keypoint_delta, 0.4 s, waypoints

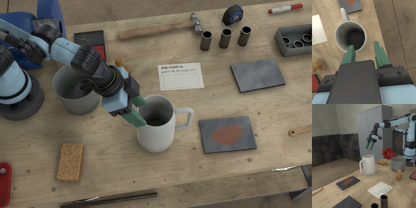R -39 734 392, 46 89 -7, 2 -8 -100, 48. Camera 967, 0 87 49, 100 0 0

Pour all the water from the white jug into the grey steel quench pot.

R506511499500501500500501500
